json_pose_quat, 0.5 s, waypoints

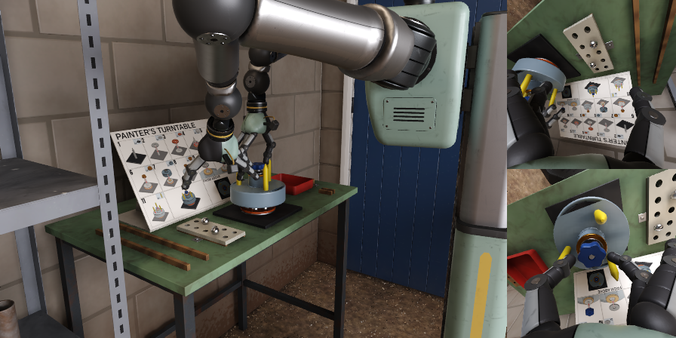R 481 -76 165, 0 0 -100, 43 90 0, 48, tips 0 -34 145, 23 102 130, 0 32 147, -23 102 129. L 483 171 169, 36 -38 -85, 67 74 -4, 122, tips 0 71 145, 23 -102 129, 0 -69 147, -23 -102 129. Base. Camera -15 979 425, 42 -87 -24, -90 -43 -1
{"right": {"position": [0.481, -0.076, 0.165], "rotation": [0.000, -0.219, -0.976, -0.001], "gripper": 0.048, "thumb": [0.000, -0.034, 0.145], "index": [0.023, 0.102, 0.130], "middle": [0.000, 0.032, 0.147], "ring": [-0.023, 0.102, 0.129]}, "left": {"position": [0.483, 0.171, 0.169], "rotation": [0.246, 0.341, 0.899, -0.117], "gripper": 0.122, "thumb": [0.000, 0.071, 0.145], "index": [0.023, -0.102, 0.129], "middle": [0.000, -0.069, 0.147], "ring": [-0.023, -0.102, 0.129]}, "base": [0.000, 0.000, 0.000]}

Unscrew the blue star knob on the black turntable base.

{"right": {"position": [0.480, -0.076, 0.160], "rotation": [0.000, -0.411, -0.912, 0.000], "gripper": 0.049, "thumb": [0.000, -0.035, 0.145], "index": [0.023, 0.102, 0.129], "middle": [0.000, 0.033, 0.147]}}
